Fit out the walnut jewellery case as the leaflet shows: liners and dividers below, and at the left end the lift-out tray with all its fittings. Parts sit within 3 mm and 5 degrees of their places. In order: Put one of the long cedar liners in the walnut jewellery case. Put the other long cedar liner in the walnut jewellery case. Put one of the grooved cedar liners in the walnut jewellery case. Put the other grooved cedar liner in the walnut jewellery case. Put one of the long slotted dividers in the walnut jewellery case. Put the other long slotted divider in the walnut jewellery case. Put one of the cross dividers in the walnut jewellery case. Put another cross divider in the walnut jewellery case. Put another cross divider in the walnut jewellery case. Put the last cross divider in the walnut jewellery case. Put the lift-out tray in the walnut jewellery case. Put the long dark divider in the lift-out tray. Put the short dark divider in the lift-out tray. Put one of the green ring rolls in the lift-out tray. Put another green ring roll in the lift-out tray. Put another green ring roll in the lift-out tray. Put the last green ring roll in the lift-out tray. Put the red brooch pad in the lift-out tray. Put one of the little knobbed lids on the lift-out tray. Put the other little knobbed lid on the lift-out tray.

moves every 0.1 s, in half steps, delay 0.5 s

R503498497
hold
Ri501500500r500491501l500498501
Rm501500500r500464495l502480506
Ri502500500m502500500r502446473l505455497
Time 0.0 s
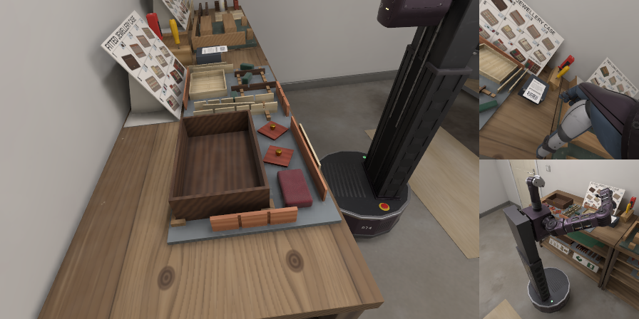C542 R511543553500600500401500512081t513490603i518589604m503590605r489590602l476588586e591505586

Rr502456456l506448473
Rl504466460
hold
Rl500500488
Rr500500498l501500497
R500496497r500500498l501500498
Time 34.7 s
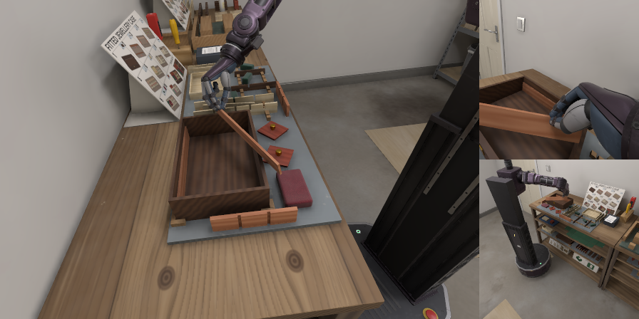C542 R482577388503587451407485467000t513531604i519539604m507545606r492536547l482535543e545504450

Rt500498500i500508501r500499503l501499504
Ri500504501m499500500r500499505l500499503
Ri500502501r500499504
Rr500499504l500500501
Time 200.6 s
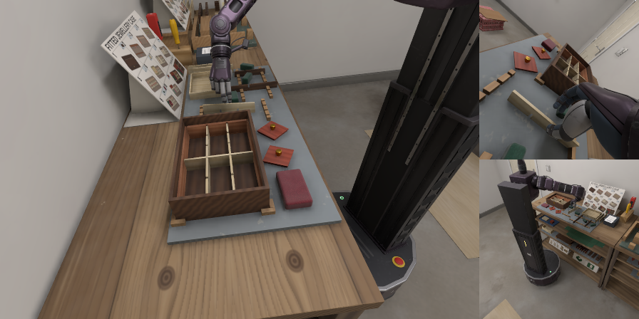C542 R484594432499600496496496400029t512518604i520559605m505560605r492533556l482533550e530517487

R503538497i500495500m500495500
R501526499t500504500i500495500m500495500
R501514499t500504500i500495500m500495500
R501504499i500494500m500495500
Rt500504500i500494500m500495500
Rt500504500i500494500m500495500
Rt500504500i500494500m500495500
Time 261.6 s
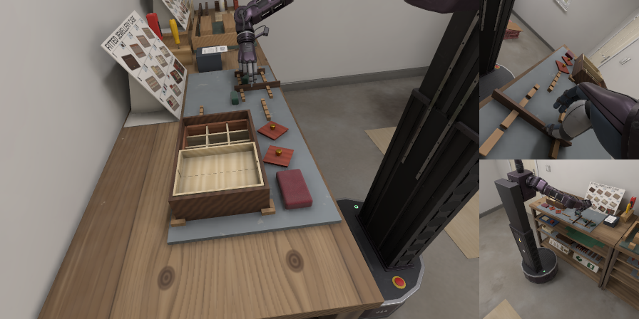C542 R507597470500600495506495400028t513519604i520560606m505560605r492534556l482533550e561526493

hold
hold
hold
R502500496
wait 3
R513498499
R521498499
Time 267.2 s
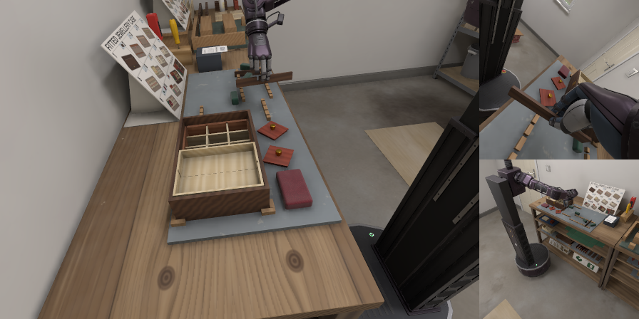C542 R514580432501600497508497400002t513530605i520544606m505546605r492534551l482534547e571515461

hold
hold
hold
hold
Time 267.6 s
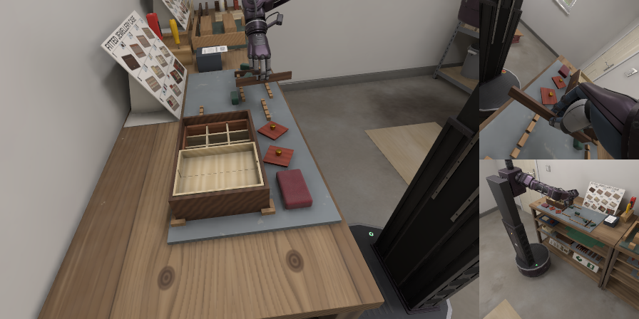C542 R514580433501600497508497400002t513530605i520544606m505546605r492534551l482534547e571515461

R491498470
R478498441501500501500
R465500410
R459498391503502503500
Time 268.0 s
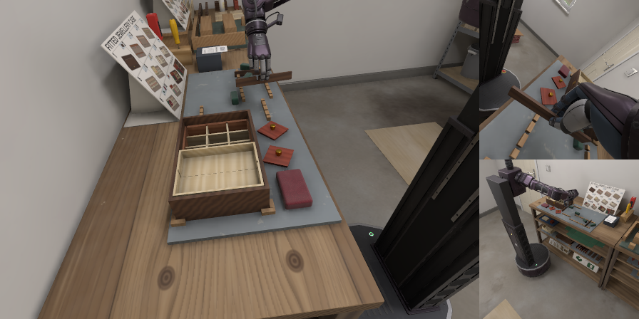C542 R514580433501600497507497400002t513530605i520544606m505546605r492534551l482534547e571515461

R455500378503502503500
R454498374503502503500
R452498372503502503500
R452498372503502503500
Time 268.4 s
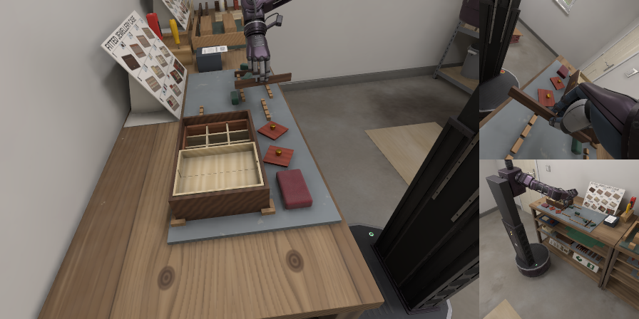C542 R512580428500600497508497400002t513530605i520544606m505546605r492534551l482534547e569517460

R452498372503502503500
R452498372503502503500
R452498372503502503500
R454498374
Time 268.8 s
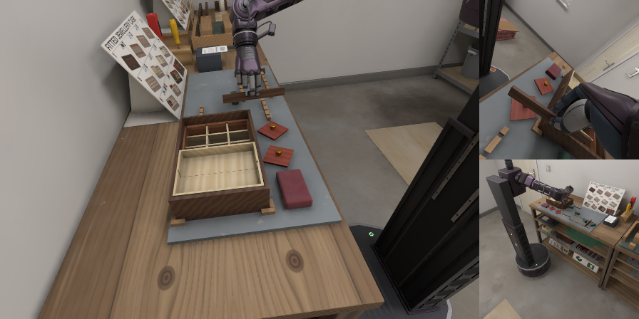C542 R504580406499600499507499400002t513530605i520544606m505546605r492534551l482534547e560523453

R456500380503500503500
R459500385504500504500
R467502405
R476502427501502504500
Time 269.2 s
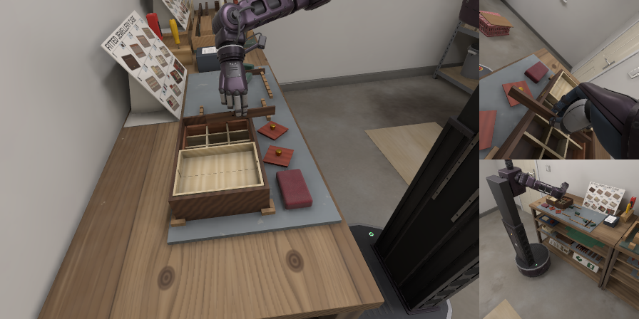C542 R494580382498600501505501400002t513530605i520544606m505546605r492534551l482534547e547528439

R487502460
hold
hold
hold
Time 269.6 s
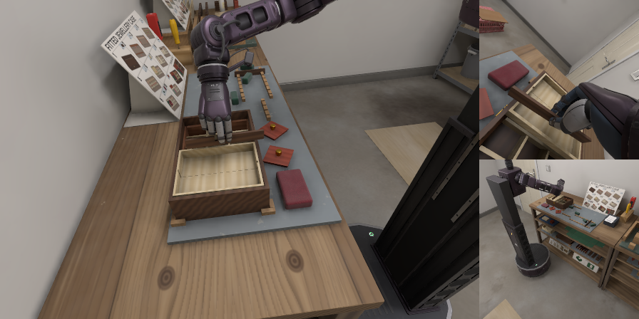C542 R485580359497600503505503400002t513530605i520544606m505546605r492534551l482534547e535530420

hold
hold
hold
hold
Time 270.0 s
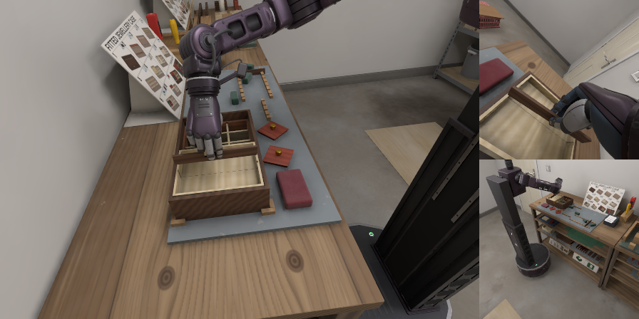C542 R482581349495600503504504400002t513530605i520544606m505546605r492534551l482534547e532529411

hold
hold
Rt500504498
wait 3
R504504499497506500500
R504510499497510500500
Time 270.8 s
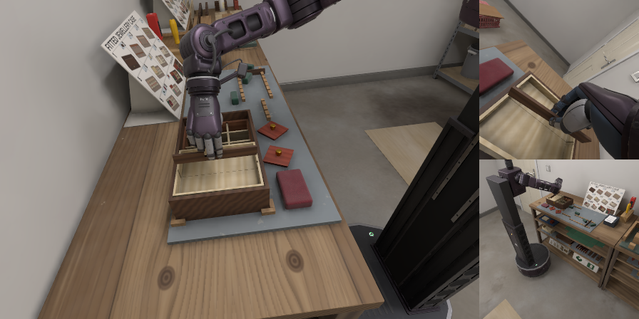C542 R482581349495600503504503400002t513530605i520544606m505546605r492534551l482534547e532530411

R504514496501510501500
R504516496506504503500
R503514494
R503510497503500503500
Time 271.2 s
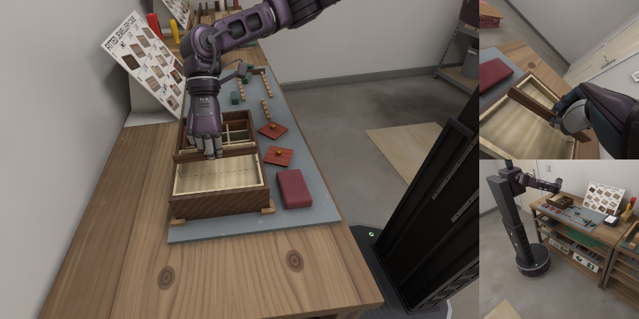C542 R482581349495600503504503400002t513530604i520544606m505546605r492534551l482534547e532530411

R503506497501504501500
R502504496
R502502493500506500500
R502502493499506501500
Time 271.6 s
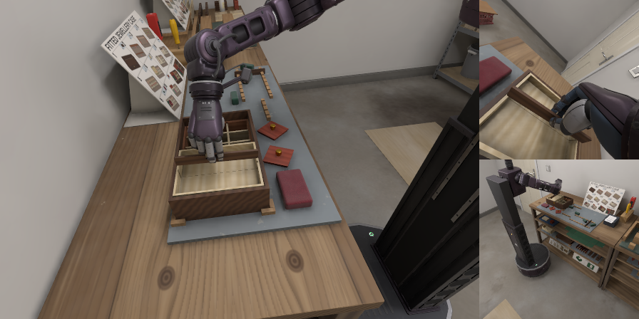C542 R482583349495600504499504400002t512530604i520544606m505546605r492534551l482534547e533531412

R501502499496504501500
R501500504494500500500
R501502507494498497500
R501502504497498497500
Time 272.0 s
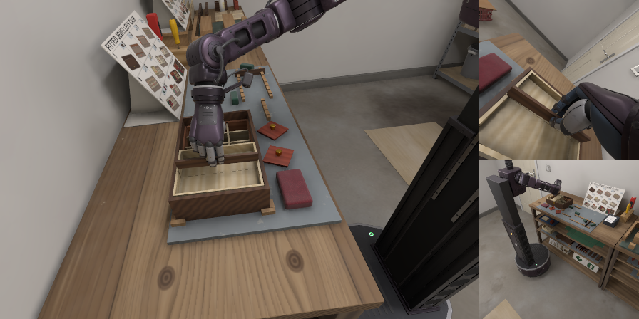C542 R482585349494600505497505400002t512530604i520544606m505546605r492534551l482534547e533532411

R503504500503500494500
R503504497507502493500
R503506494507500490500t502504500m500498499
R502506493503496492500
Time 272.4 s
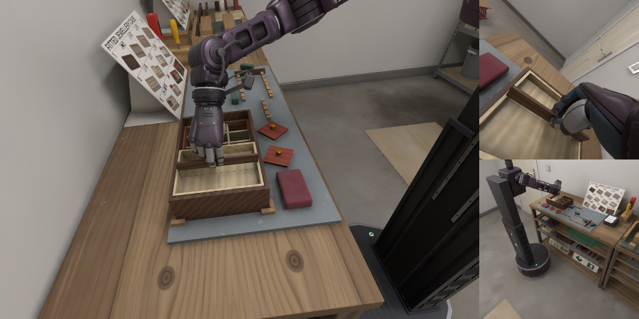C542 R482585348494600503495503400002t512530604i520544606m505546605r492534551l482534547e534532412

R502504493502494493500
R502502493500494494500
R503502492499494496500
R502504493496496496500
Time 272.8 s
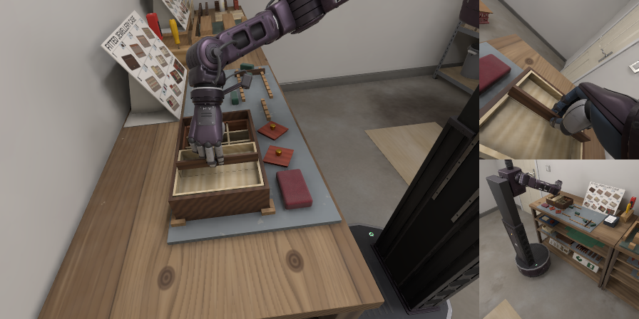C542 R482586349497600504495503400002t512530604i520544606m505546605r492534551l482534547e533532411

R501506501490500498500
R500504508484506501500
R498506510
R498504504493504504500
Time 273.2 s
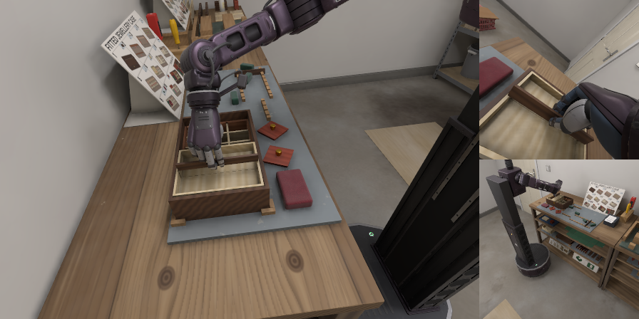C542 R482587348502600505499505400002t513530605i520544606m505546605r492534551l482534547e532531407

R500504497
R502502496500500503500
hold
R501498499
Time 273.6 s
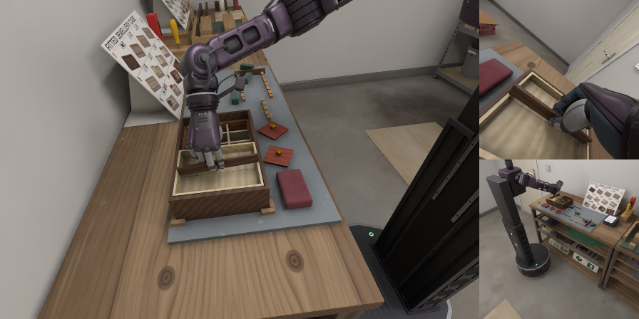C542 R482588348504600499499500400002t513530605i520544606m505546605r492534551l482534547e532533407

hold
R501490499t500505498
R501478499
R501466499
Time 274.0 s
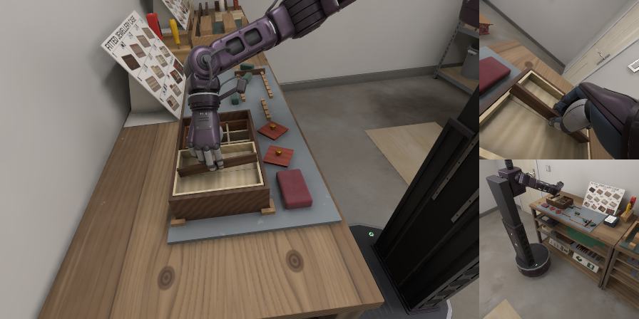C542 R481589349502600496497496400002t513530605i520544606m505546605r492534551l482534547e533534408

R504460499
R504466499
R501480499
hold
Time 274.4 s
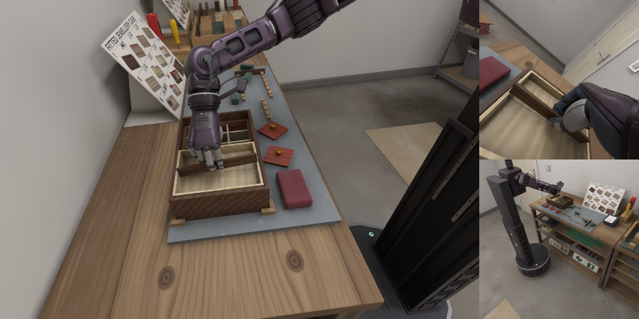C542 R481589349502600496498497400002t513530605i520544606m505546605r492534551l482534547e533534408

hold
hold
hold
hold
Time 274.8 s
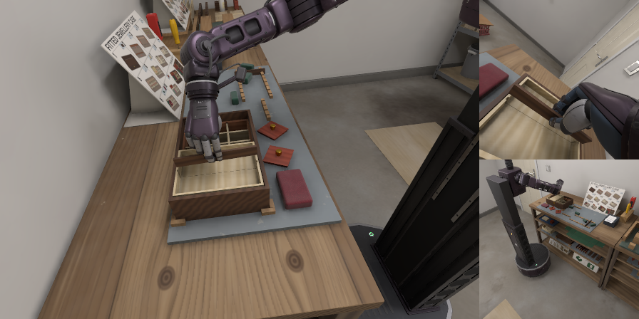C542 R481582349502600497498497400002t513530604i520544606m505546605r492534551l482534547e533531411

hold
R506506500497498511500
R510514502494496520500
R510518502496496520500
R507516499502498511500
R502514496505500506500
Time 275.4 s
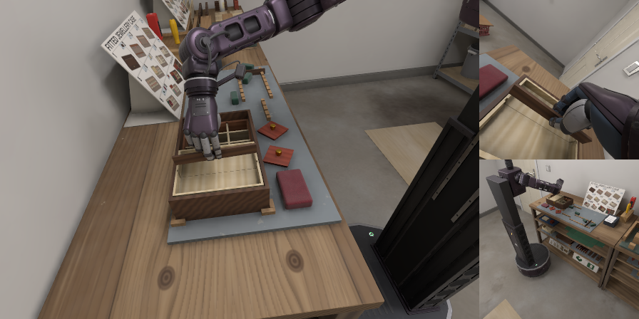C542 R481581349502600496498497400002t513530604i520544606m505546605r492534551l482534547e532531410

R502510496
R502506496501502501500
R503504497500504500500
R503502494500506500500
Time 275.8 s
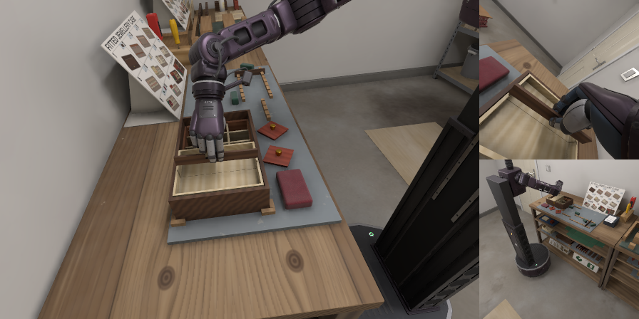C542 R482584349492599494500494400002t513530604i520544606m505546605r492534551l482534547e535533414

R503502494500506500500
R500500497496502501500
R500502503493500501500
R498502507493498498500
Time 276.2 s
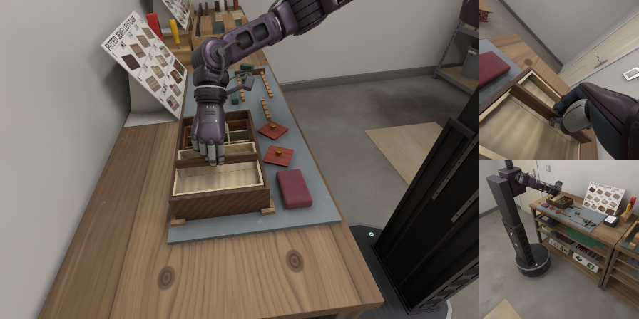C542 R482586349490599496499496400002t513530604i520544606m505546605r492534551l482534547e535534414

R501502507499498496500
R503504500505500493500
R503504494507502493500
R505504493507502493500
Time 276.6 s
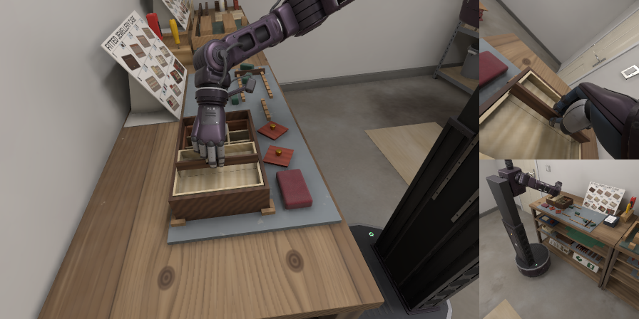C542 R482586348490599495497494400002t513530604i520544606m505546605r492534551l482534547e536535414

R505504493505498493500
R502506493502494493500
R502504493500492494500
R500502492499494496500
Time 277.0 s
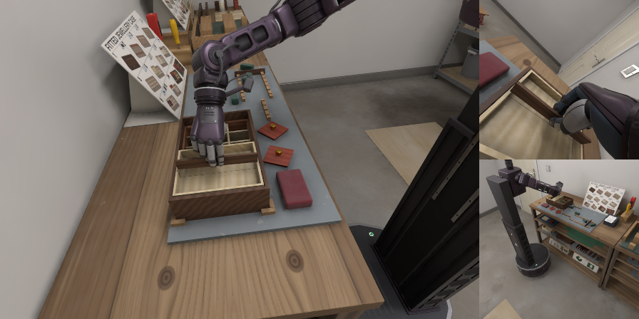C542 R482587349493600494497494400002t513530604i520544606m505546605r492534551l482534547e536535414

R502500496496496496500
R501502501489502497500
R501504507486506499500
R498506507489506502500
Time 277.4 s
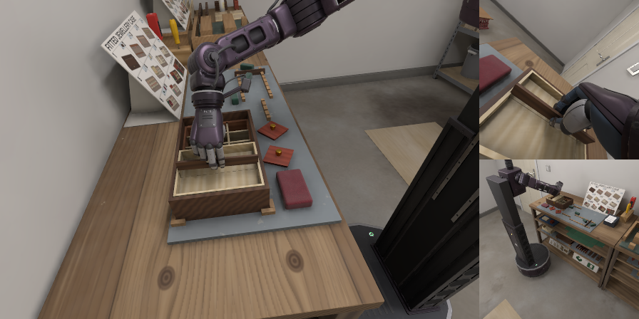C542 R482588349498600497499497400002t512530604i520544606m505546605r492534551l482534547e534534411

R500506503
R499504499498500504500
R500502497
hold
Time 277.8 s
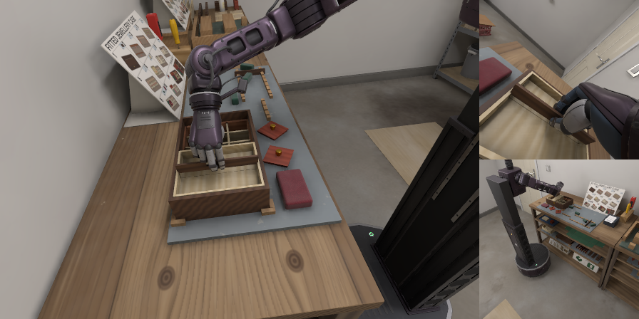C542 R482589348501600492500492400002t512530604i520544606m505546605r492534551l482534547e534534408

hold
R504510499
R507520499500500503500
R506524497
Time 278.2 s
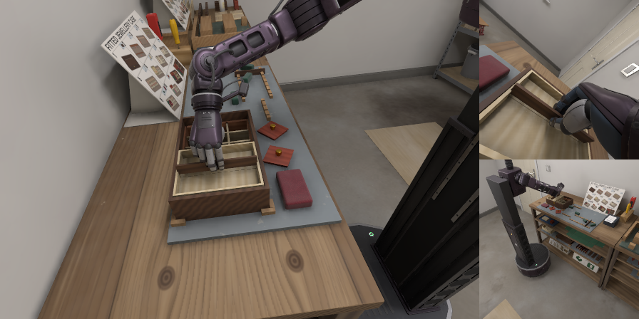C542 R481590349499599488498488401002t512530604i520544606m505546605r492534551l482534547e535536410

R504516499
R503508497
hold
hold
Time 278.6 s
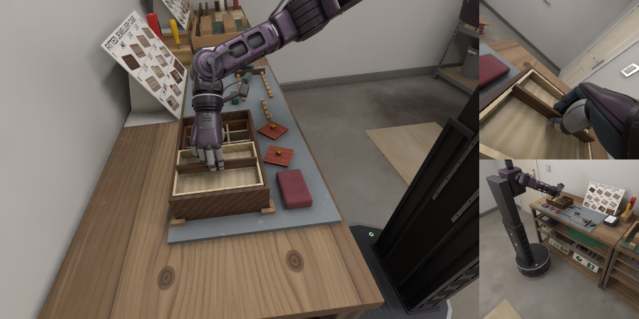C542 R482591349498599488498488401002t512530604i520544606m505546605r492534551l482534547e536536410

Rt501502500i500499500m500499500
Rt501500500i500500501m500500501
Rt500498500i500502500m500502500
Rt500495500i500505500m500504500
Rt500493500i500510499m500507499r500500501l500500501
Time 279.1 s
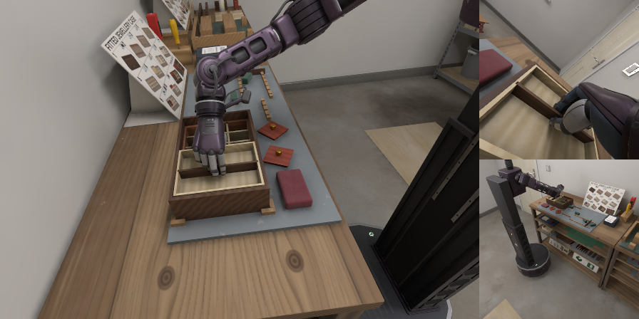C542 R482594349497599488498488401002t512530604i520544606m505546605r492534551l482534547e536538409

Rt500493500i501512499r500500502
Rt501493501i500508499r500499502
Rt501493501i500503499r500500502l500500501
R501490499i500499500r500500502l500500501
R501472499t501494501
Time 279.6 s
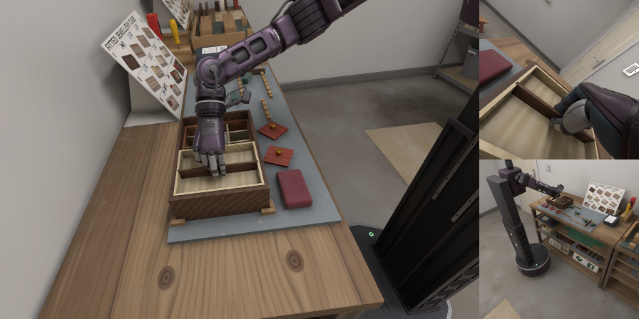C542 R482594349497599488498488401004t512529604i520544606m505548605r492534551l482534547e536538409

R501466499t500499500l500500501
R501476499t500504500r500500501
Rt500505500
Rt500505500l501499501
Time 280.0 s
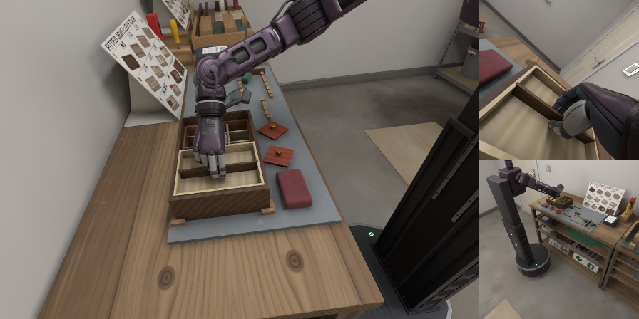C542 R482594349497599488498488401017t512525604i520555606m505553605r492534554l482534548e536538409

hold
hold
Re491484508
Re483466514
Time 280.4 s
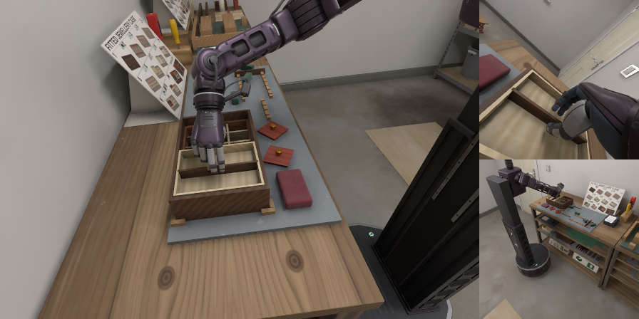C542 R482589349497599488498488401020t513521605i520553605m505553605r492534555l482534549e536536411

Re477454516
Re477452510
Re479452506
Re480452502
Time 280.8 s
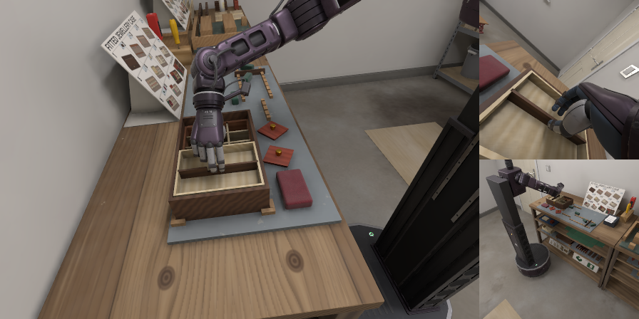C542 R482589349497599488498488401015t513526605i520553605m505553605r492534556l482533550e536536411

Re479456498
Re480456494
Re483458491
Re483460488
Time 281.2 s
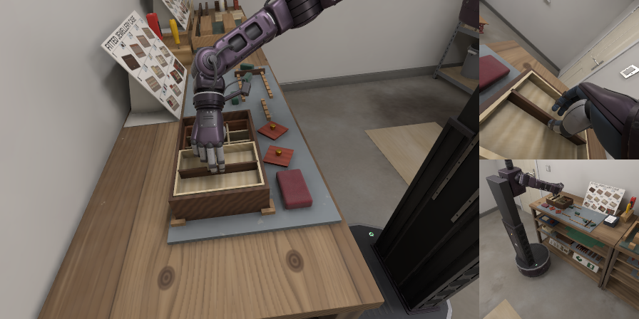C542 R482589349497599488499488401015t513526605i520553605m505553605r492534556l482533550e532529414

Re484462485
Re485466484
Re487466480
Re488468478
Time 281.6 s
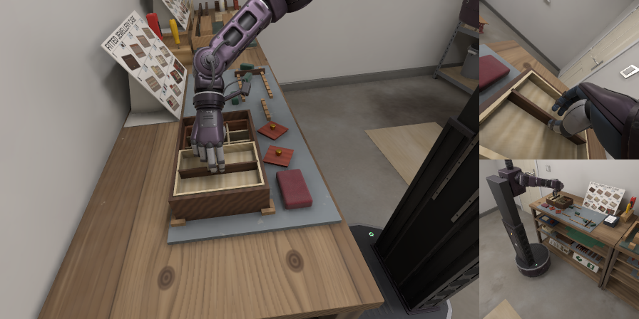C542 R482589349497599488498488401015t513526605i520553605m505553605r492534556l482533550e528520413

Re488470476
Re490470474
Re491470473
R504492504500504500500t499493500i500506500m500506500
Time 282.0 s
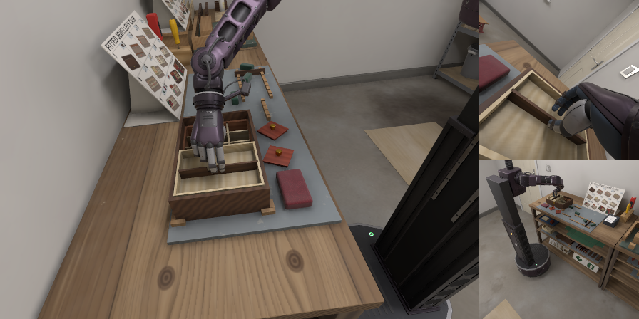C542 R482589349497599488499488401015t513526605i520553605m505553605r492534556l482533550e525512411

R506474519500512500500
R511466544501526499500
R518472581501546499500e526462601
R526488610501562499500i500501500
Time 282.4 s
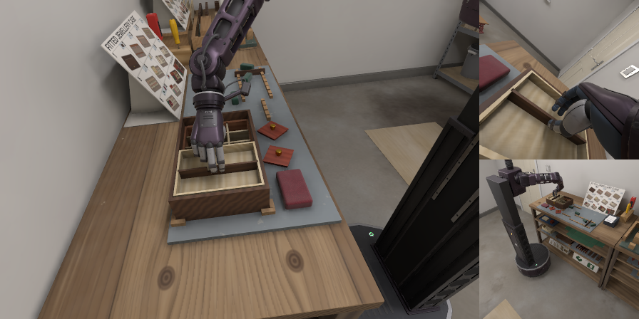C542 R482589349497599488499488401015t513526605i520553605m505553605r492534556l482533550e523506406

R527494626500572500500
R529498631501576499500
R528500633501578499500
R529500631503576497500
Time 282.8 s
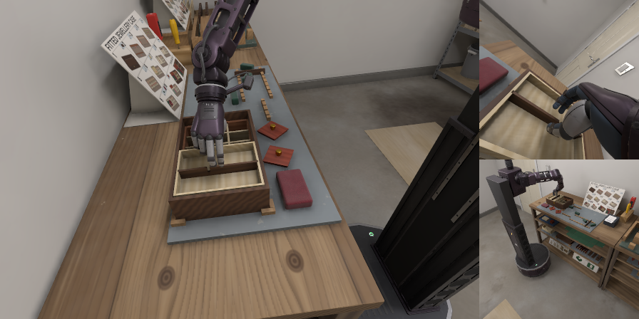C542 R483585353496599489491488401026t512520605i520559605m505559605r492534556l482533550e523499410

R528500633502576496500
R528498633500576497500
R526500631501576499500e595528573
R526500634501576499500e598532564
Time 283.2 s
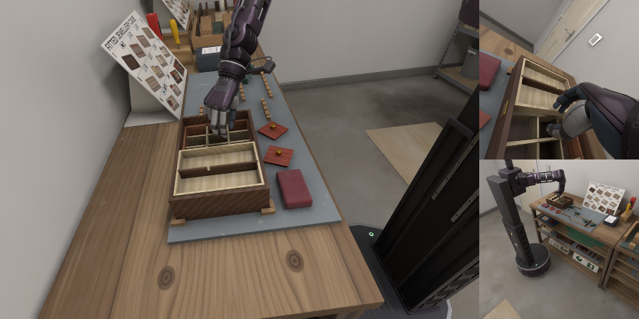C542 R487584376492599492448489415028t512519604i520559605m505559605r492534556l482533550e533495433

R528500635500576497500e592528551
R526498634500576497500e575516537
R526500634500576497500
R525500635500576497500
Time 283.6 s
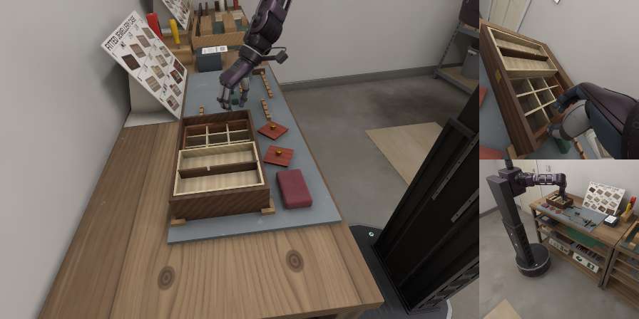C542 R492584403491600496413491452028t512519604i520559605m505559605r492534556l482533550e548496451

R523500634501576499500
R525500635501578499500
R526498634499578499500
R525498633499576499500
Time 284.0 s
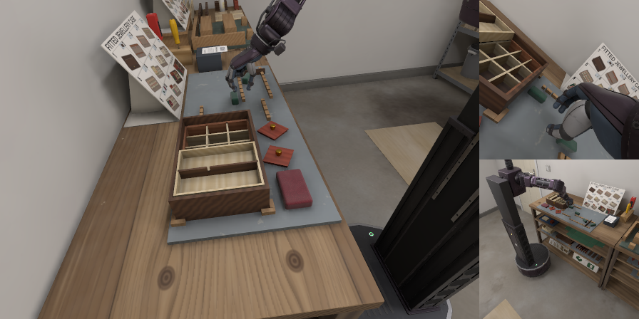C542 R497584429492600501400492502028t512519604i520559605m505559605r492534556l482533550e566501462

R525498633499576499500
R523498634500576500500
R525500635500576500500e472500490
R521510622500570500500
